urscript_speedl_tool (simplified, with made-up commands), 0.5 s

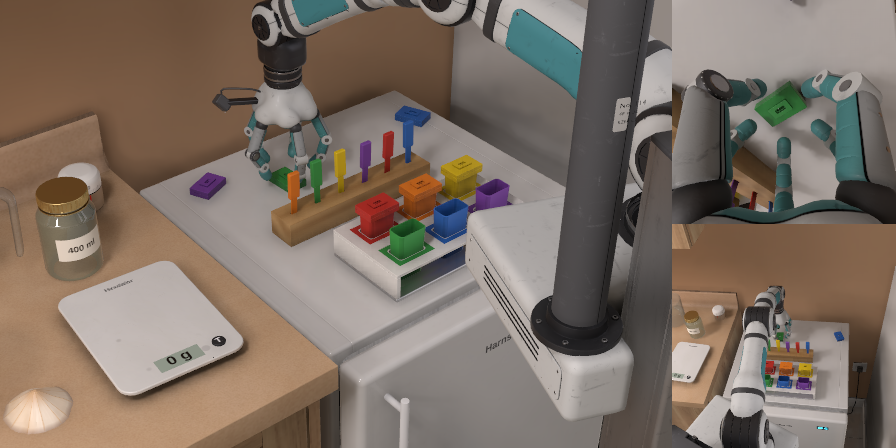R -93 963 1550, 0 100 0, 75 0 66, 66, tips 0 -41 146, 39 -13 146, 24 33 146, -24 33 146, -39 -13 147. Base. Camera 1001, -1 57 82, 100 1 0

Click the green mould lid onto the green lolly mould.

speedl(in_tool([-0.006, -0.005, 0.029, 0.00, 0.00, -0.01]), a=5)
rq_move(149)
set_thumb([0.000, 0.000, 0.000])
set_index([0.000, 0.000, 0.000])
set_middle([0.000, 0.000, 0.000])
set_ring([0.000, 0.000, 0.000])
set_little([0.000, 0.000, 0.000])
set_base([0.000, 0.000, 0.000])
